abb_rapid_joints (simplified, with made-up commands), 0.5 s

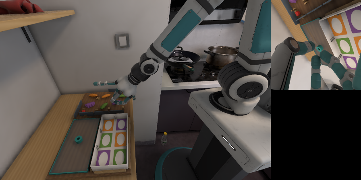R joints 23 3 140 -9 -3 -101, 517 -188 209, 59 -24 -77, 12 97 -21, 15, tips 0 -16 146, 113 -37 129, 9 13 146, -9 13 146, -111 -36 131. Torso joints 735. Base. Camera 505 294 598, -15 -80 -59, -98 21 -3
MoveAbsJ [22.8,3.1,140.0,-9.1,-3.0,-100.7], v10, fine, tool0;
g_MoveTo 15.3;
Set_thumb [0.0,-16.2,146.5];
Set_index [112.6,-36.7,129.3];
Set_middle [8.9,12.5,146.2];
Set_ring [-9.0,12.5,146.2];
Set_little [-111.2,-36.1,130.7];
Set_torso [735.2];
Set_base [0.0,0.0,0.0];

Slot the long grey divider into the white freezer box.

MoveAbsJ [22.8,2.9,140.2,-8.8,-3.1,-101.1], v200, fine, tool0;
g_MoveTo 15.5;
Set_thumb [0.0,-16.4,146.5];
Set_index [113.4,-37.1,128.4];
Set_middle [9.1,12.9,146.4];
Set_ring [-9.1,12.8,146.4];
Set_little [-112.9,-36.5,129.0];
Set_base [86.3,-23.6,-5.0];
